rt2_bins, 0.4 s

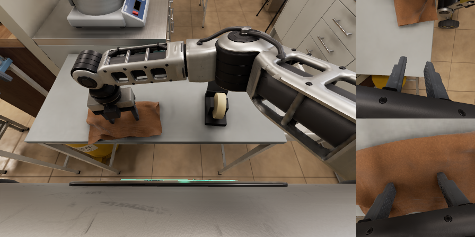R 336 179 817, 0 0 -100, 15 -99 0, 70. L 321 394 1001, 0 -24 -97, -98 17 -4, 30. Base. Head 0 62. Camera 104 0 1250, 47 0 -88, 0 -100 0

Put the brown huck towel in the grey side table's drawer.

0 128 128 126 128 128 128 93 128 128 128 128 128 128 185 128 128 128 128 128
